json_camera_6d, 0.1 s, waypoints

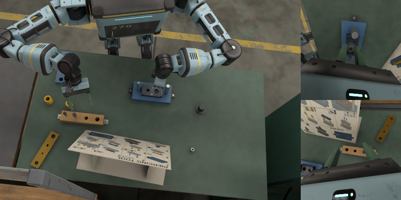R -305 24 1338, 10 81 58, -97 21 -13, 71. L 47 -81 1480, -5 34 94, -23 91 -34, 24. Base. Camera 2349, 5 -34 -94
{"right": {"position": [-0.305, 0.024, 1.338], "rotation": [0.227, 0.548, -0.805, -0.969, 0.211, -0.129], "gripper": 0.071}, "left": {"position": [0.047, -0.081, 1.480], "rotation": [0.971, 0.236, -0.031, -0.232, 0.911, -0.341], "gripper": 0.024}, "base": [0.000, 0.000, 0.000]}

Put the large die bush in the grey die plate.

{"right": {"position": [-0.304, 0.023, 1.338], "rotation": [0.227, 0.547, -0.805, -0.969, 0.212, -0.129], "gripper": 0.071}, "left": {"position": [0.040, -0.066, 1.522], "rotation": [0.973, 0.231, -0.026, -0.226, 0.914, -0.338], "gripper": 0.000}, "base": [0.000, 0.000, 0.000]}
